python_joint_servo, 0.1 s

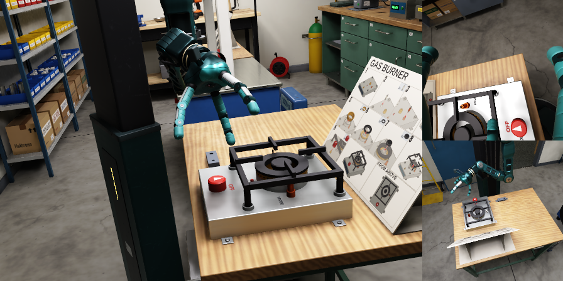R joints 122 -13 140 43 -62 120, -41 -357 241, -21 -63 -74, -41 75 -52, 148, tips 0 -84 153, 73 42 153, -73 42 152. Torso joints 813. Base. Camera -432 -1013 523, 45 81 -37, 85 -52 -11
arm.servo_j([2.135, -0.230, 2.444, 0.747, -1.081, 2.103])
arm.gripper.move(0.148)
arm.move_thumb(0.000, -0.084, 0.153)
arm.move_index(0.073, 0.042, 0.153)
arm.move_middle(-0.073, 0.042, 0.152)
torso.move(0.813)
base.move(0.000, 0.000, 0.000)

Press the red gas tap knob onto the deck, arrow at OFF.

finish()
